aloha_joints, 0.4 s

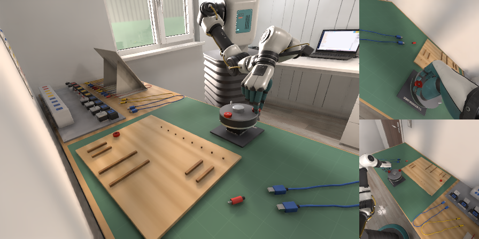R joints 43 -14 74 -42 -93 51, 607 -207 105, 1 1 -100, 58 -81 0, 7, tips 14 31 124, 16 62 125, 7 43 65, -9 41 57, -21 40 53. Torso joints 353. Base. Camera 1103 -545 387, -87 13 -48, 19 98 -9
[0.746, -0.237, 1.298, -0.733, -1.618, 0.890, 0.07, 0.014, 0.031, 0.124, 0.016, 0.062, 0.125, 0.007, 0.043, 0.065, -0.009, 0.041, 0.057, -0.021, 0.040, 0.053, 0.353, 0.000, 0.000, 0.000]

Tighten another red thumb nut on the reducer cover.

[0.765, -0.240, 1.255, -0.775, -1.660, 0.982, 0.00, 0.020, 0.057, 0.114, 0.021, 0.035, 0.114, 0.007, 0.044, 0.063, -0.010, 0.041, 0.057, -0.021, 0.041, 0.051, 0.353, 0.000, 0.000, -0.001]
